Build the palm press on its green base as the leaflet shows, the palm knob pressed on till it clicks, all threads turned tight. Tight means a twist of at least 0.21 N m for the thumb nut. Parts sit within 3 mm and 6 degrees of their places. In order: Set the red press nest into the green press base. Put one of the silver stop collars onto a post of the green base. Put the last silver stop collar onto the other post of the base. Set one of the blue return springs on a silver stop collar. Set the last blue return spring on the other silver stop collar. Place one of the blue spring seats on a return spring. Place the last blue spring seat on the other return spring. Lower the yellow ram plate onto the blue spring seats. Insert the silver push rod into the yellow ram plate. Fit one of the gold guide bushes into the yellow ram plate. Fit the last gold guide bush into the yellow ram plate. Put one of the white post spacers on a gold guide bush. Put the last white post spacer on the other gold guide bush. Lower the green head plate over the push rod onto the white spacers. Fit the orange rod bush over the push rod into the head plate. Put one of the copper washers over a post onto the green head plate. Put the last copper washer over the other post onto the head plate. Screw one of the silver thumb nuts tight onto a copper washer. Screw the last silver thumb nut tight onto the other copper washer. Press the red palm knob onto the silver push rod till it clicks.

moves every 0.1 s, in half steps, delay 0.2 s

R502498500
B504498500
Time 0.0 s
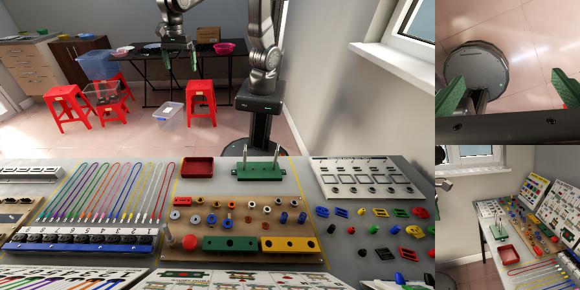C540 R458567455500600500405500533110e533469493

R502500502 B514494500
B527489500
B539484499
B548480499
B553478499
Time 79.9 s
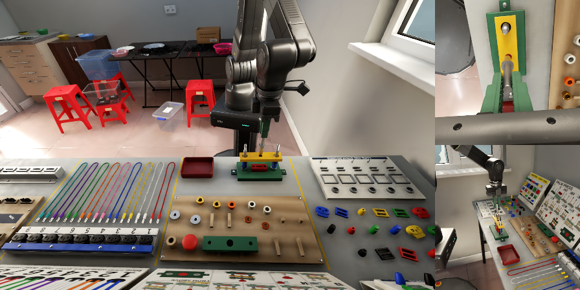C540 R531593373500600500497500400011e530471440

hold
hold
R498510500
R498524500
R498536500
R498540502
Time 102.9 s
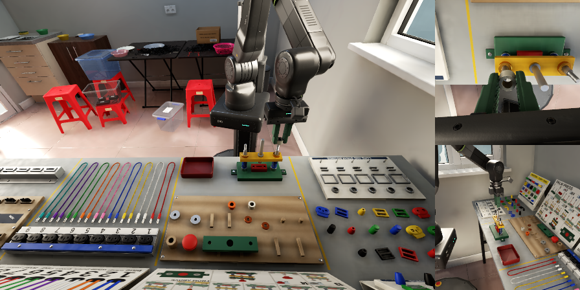C540 R544597370500600500400500495020e536474435

hold
hold
hold
R500516500
R500534500
R500544500
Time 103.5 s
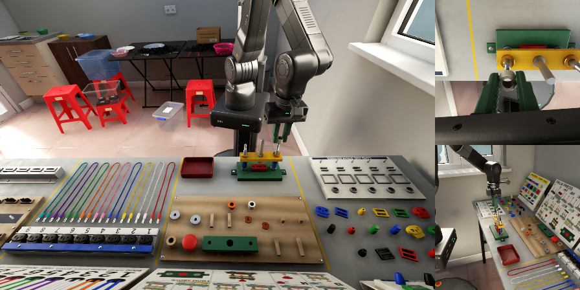C540 R545600373500600500400500495020e537473436

R498546500
R498540502
R498530502
R498516502
hold
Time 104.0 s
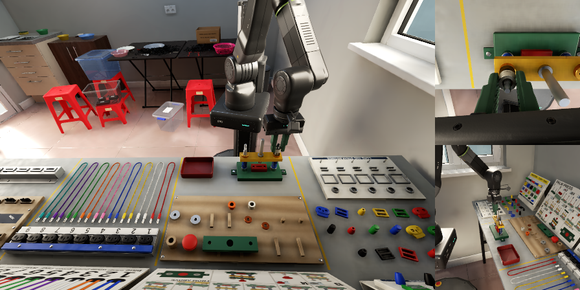C540 R545610372500600500400500495020e540477427

hold
R500500500500500500510
R500500500500500500509
hold
hold
hold
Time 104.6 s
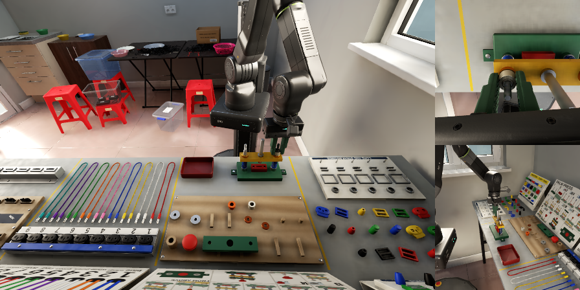C540 R545613372500600500400500495020e541478426

R498498502
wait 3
R498464492
R497432478
R491428451
R483444422
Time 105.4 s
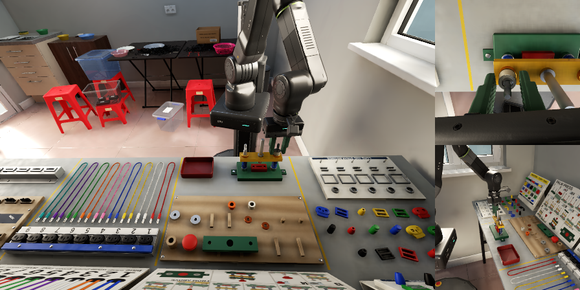C540 R545610372500600500400500495029e540477427

R473474406
R462502402500500500503
R453528410
R446546422
R439562440
